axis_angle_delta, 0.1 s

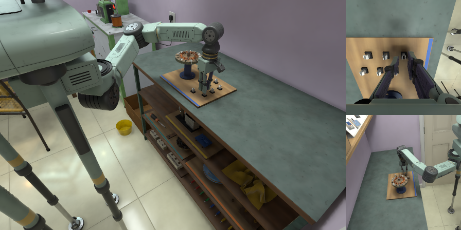R 674 -104 61, 0 0 -100, -100 6 0, 22. Base. Camera 103 -601 545, 45 59 -67, 80 -60 0

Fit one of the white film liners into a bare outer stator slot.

position: 0.0 0.0 -0.2
base: 0.0 0.0 0.0
